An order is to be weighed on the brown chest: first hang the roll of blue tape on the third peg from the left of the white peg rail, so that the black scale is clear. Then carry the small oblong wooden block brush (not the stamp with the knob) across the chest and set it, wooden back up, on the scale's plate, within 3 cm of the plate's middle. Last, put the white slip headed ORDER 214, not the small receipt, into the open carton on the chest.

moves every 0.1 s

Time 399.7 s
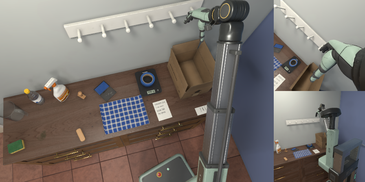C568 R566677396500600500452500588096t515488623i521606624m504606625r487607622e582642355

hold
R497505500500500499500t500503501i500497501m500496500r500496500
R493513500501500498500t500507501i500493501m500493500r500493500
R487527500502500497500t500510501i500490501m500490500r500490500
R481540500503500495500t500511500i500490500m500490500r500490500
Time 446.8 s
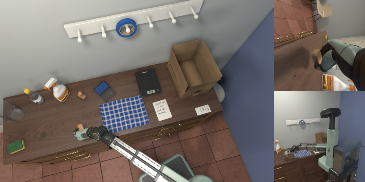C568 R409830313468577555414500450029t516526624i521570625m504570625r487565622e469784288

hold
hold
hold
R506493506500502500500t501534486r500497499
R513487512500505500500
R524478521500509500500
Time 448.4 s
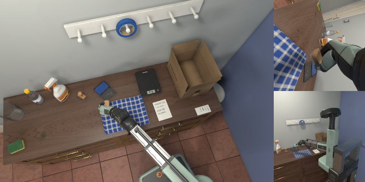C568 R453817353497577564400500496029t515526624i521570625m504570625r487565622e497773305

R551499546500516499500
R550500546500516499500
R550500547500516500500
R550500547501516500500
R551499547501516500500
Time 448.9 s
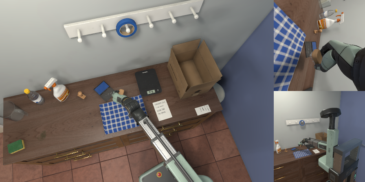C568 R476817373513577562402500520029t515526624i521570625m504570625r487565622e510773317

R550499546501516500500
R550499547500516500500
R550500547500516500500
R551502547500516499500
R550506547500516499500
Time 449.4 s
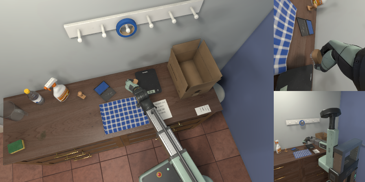C568 R498817393527577558410500543029t515526624i521570625m504570625r487565622e521773331

R549511546500516499500
R547519544500516500500
R544527542501516500500
R538535536501515500500
R530539529500513499500
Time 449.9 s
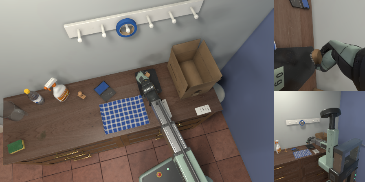C568 R518828411540577550422500563029t515526624i521570625m504570625r487565622e530781347

R520535519500510499500
R511529511500507499500t500533487
R504521505
R502516502
R500510500
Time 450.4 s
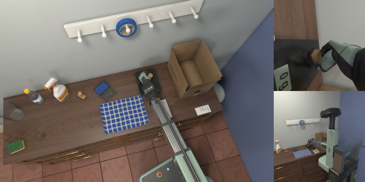C568 R523839415544577546428500569030t515525624i521570625m504570625r487565622e531792352

R500506500t500526492i500484496m500491497r501496499
Rt500509498i500495499m500497499r500499500
Rt500499500i500501500m500501500r500501500
hold
Ri500501500m500501500r500502500
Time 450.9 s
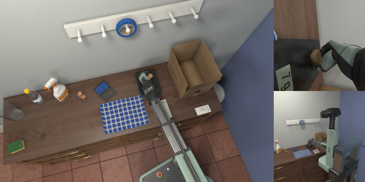C568 R523840415545577546428500569034t515523624i521572625m504572625r488566622e531793352

Rt500500499m500501500r500502500
Rt500498500i500503500m500503500r500503500
Rt500492500i499507500m500506500r500508500
Rt500491500i500509500m500507500r500511500
Rt500494500i500505500m500504500
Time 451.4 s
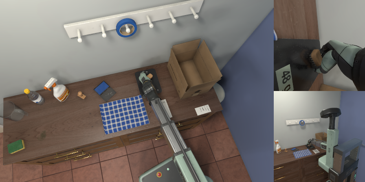C568 R523840415544577546428500569049t515515624i521580625m504579626r487577622e531793352

Rt500498500i500501500m500501500
Ri500498500m500499500
Rt500501500
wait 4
R500500500
hold
hold
R499491498
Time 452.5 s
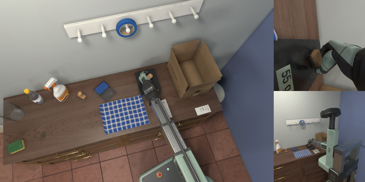C568 R523840415544577546428500569048t515515624i521579625m504579626r487579622e531793352

R498481497
R496465493
R497455488500500501500t500502500i500498500m500498500r500498500
R504455474498503504500m500499500r500497500
R512464460496506508500t501510499i500494499m500497499
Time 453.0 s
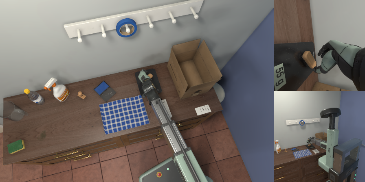C568 R522826411544578546428500570046t515516624i521577625m504577626r487577622e530781348

R521480448493509511500t500502500i500498500m500498500
R526492443492511513500t500506500i500496500m500497500
R529500442491512513500t499497500i500501500m500499500
R529502441491512514500t500497500i500501500
R529503441491512514500m500501500
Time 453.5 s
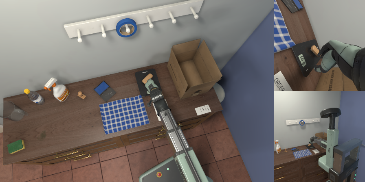C568 R532822386534589530440496580040t515520624i521574625m504575625r487576622e542774327

R529504441491512514500
R529506441491512514500
R529510442491511514500
R528516443491511514500
R527523446490511514500
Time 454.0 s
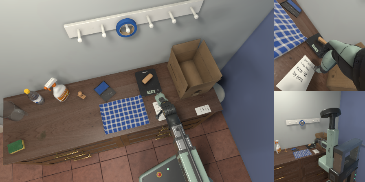C568 R544826359517598513456496590042t515518624i521575625m504575625r487576622e557774306

R523529453491511513500
R519532461492510512500
R514528472494508509500
R509521482496506506500
R505513492497503503500
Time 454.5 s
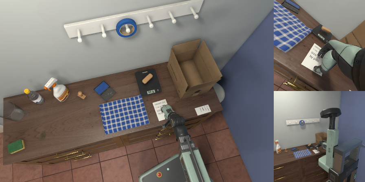C568 R552838343502600501470499595042t515518624i521575625m504575625r487576622e567781293

R502507497
hold
R500500500500500500500
hold
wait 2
R500506500
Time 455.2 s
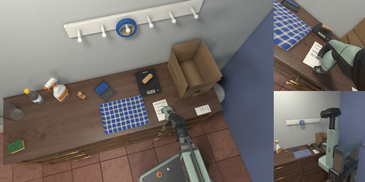C568 R552840342500600500471500596042t515518624i521575625m504575625r487576622e568783293

R500512500
R500516500
R500515501
R500514501
R500513500
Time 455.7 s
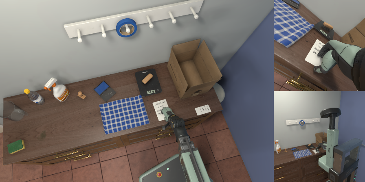C568 R552847342500600500471500596042t515518624i521575625m504575625r487576622e568787293

R500508500
hold
R500503500t500501500i500499500m500499500r500497500
Rt500504500i500496500m500496500r500494500
hold
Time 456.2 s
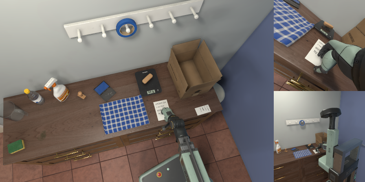C568 R552848342500600501471499596040t515519624i521575625m504573625r487572622e568789293

Rm500496500r500494500
Rt500504500i500495500m500496500r500494500
Rm500496500r500494500
Rt500504500i500495500m500496500r500494500
Rt500504500i500494500m500496500r500494500
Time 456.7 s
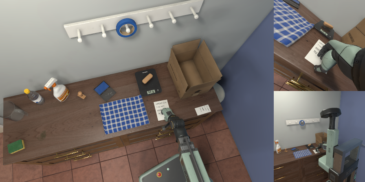C568 R552847342500600501471499596033t515522624i521574626m504567625r487563622e568789293

Rt500505500m500496500r500494499
Ri500493499m500496500r500494499
Rt500504500i500492499m500496500r500494500
Rt500505500m500496500
Ri500495500m500495500r500495500
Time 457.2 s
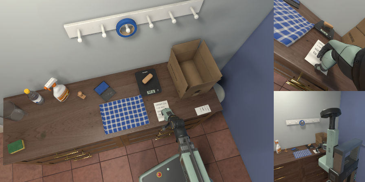C568 R552847341500600500471500596021t515527624i521566625m504560625r487554622e568789293

Rt500505500i500495500m500496500r500494500
Rt500506500i500495500m500495500r500494500
Rt500507500i500494500m500495500
Rt500508500i500494500m500495500
Rt500509499i500493499m500495500
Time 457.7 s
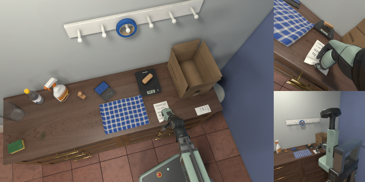C568 R552847341500600500471500596012t515529626i521560626m504553625r487548622e568788293

Rt500511499i500493499m500495500
Rt500511499i500494500m500495500
Rt500512498i500496500m500495499
Rt500514498i500495500
Rt500515498i500494499
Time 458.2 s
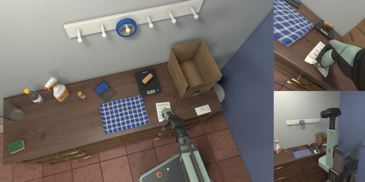C568 R552847341500600499471501596004t515531627i521552626m504549626r487547622e568788293

Rt500516498i500494499
Rt500519495i499494498m501496498
Rt502533487i498487494m501492496
Rt504547479i497480490m501489494
Rt505547478i498478489m501488494
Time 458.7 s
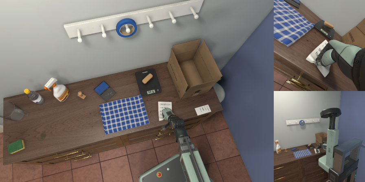C568 R552847341500600499471501596000t515537626i521550625m505548625r487547622e568788293

hold
R499504502i497477488
hold
R499503502
R499501502
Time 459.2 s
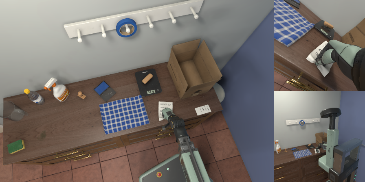C568 R552847341500600500471500596000t515539626i521551626m505546625r487547622e568788293

R499494502t505544478
R500484501
R500470501
R500459502m501489493
R499452503
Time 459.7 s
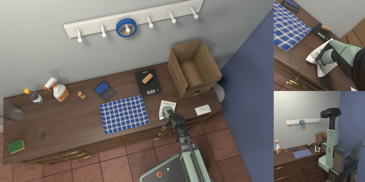C568 R552837342500600500471500596000t515540626i521551626m504546625r487547622e568782293

R499451503
R500459502
R500470502
R500483502
hold
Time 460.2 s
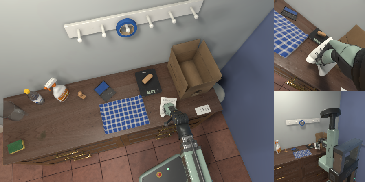C568 R552822343500600500471500596000t515540626i522551626m503545625r487547622e568769293

hold
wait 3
R500490500499500500500
R500479501499499500500
R500462501497498499500
R500450501497497498500
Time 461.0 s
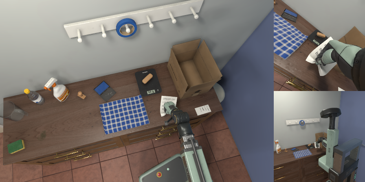C568 R552816343501600499470501595000t515540626i522551626m503545625r487547622e568764294

R499439501496497498500
R499434501496497498500
R500431503495497498500
R502431505495496498500
R506432512495496498500
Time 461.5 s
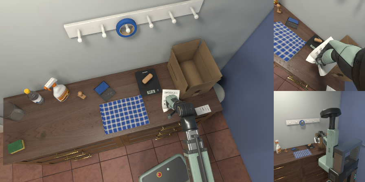C568 R552788343504600493465508593000t515540626i522551626m503545625r487547622e567740298

R511436520495496498500
R519444532495497498500
R526454543495497497500
R532468552495496497500
R534480557495496498500
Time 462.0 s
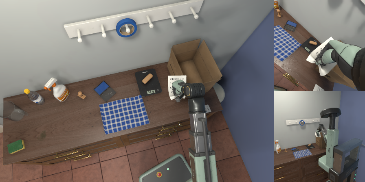C568 R561764356508599486461516591000t515540626i522551626m503545625r487547622e573719317

R536491559495496498500
R537497560495497498500
R537499560495497497500
R537500560496497497500
R537500560496496497500
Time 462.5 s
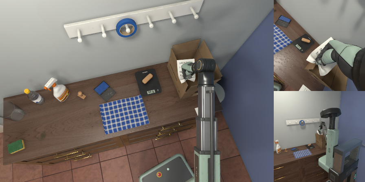C568 R577762382512597479457524587000t515541626i522551626m503545625r487547622e585714347

R537500560496496498500
R537501560496496498500
R536503559496497498500
R535510557496497497500
R533520554496497497500
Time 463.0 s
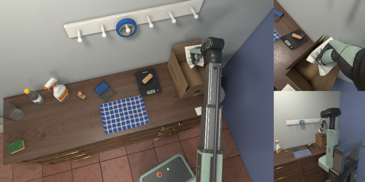C568 R593763408516595473453531582000t515541626i522551626m503545625r487547622e599713377

R528537545496496497500
R521550535496496498500
R512561521495496498500
R506566511496497497500
R501567504496497497500
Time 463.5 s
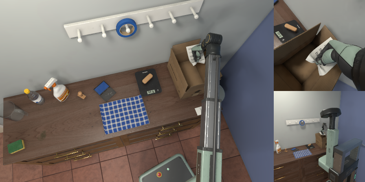C568 R602785422521592467449539577000t515541626i522552626m503545625r487547622e605731395

R499565501497497498500
R499561500
R499558500
R500556499
R500556499
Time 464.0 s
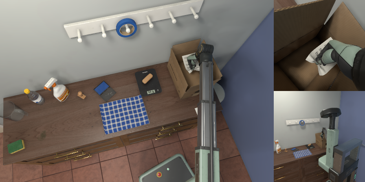C568 R602812423524591465448542574000t515541626i522552626m503545625r487547622e604755397

R500555499
R499552500
R499542500
R499531500
R500517500
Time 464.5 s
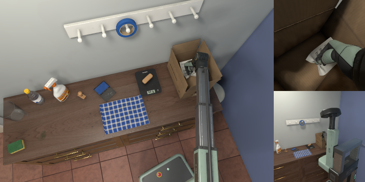C568 R602833422524591465448542574000t515541626i522552626m503545625r487547622e604774397

hold
hold
hold
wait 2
Rt504537482i497478490m502494496r500502500
Rt502516492i499497498m500506499r499510501
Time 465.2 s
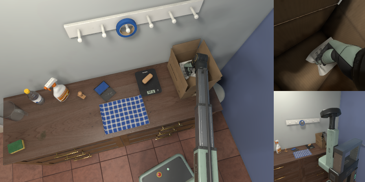C568 R602835422524591465448542575000t515541626i522552626m504546625r487548622e604775397

Rt500490499i499512500m500517501r500515500
Rt500483499i499517500m499520501r500518501
Rt500477499i499519499m500516500r501511499
Rt500487500i500509499m500510500r500509499
Rt500495500
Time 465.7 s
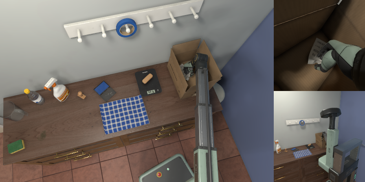C568 R602835422524591465448542575032t515523624i521572626m504569625r488568621e604775397

Rt500500501r500503500
R499494500t500501500i500499500
R499486500
R500472500501500500500
R500458500503500499500
